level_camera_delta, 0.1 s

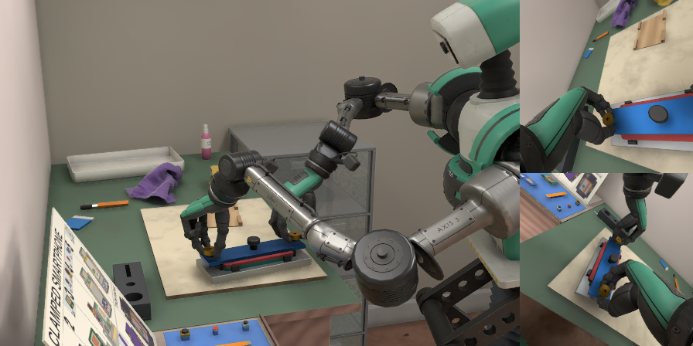R 72 537 1307, 2 100 0, -94 2 -33, 19, tips 15 31 124, 24 66 126, 6 64 124, -9 40 59, -21 40 54. L -100 535 1226, 1 100 -1, 74 -2 -67, 19, tips 15 -30 124, 24 -64 126, 6 -64 125, -10 -40 60, -20 -39 55. Base. Camera 599, 0 29 96, 100 0 0

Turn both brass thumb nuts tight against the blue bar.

R499500501501558500485t502512496i499494498m500495498r500501498l500501498 L500500501501557499485t502486496i499508498m500506498r500500498l500500498 B500500500
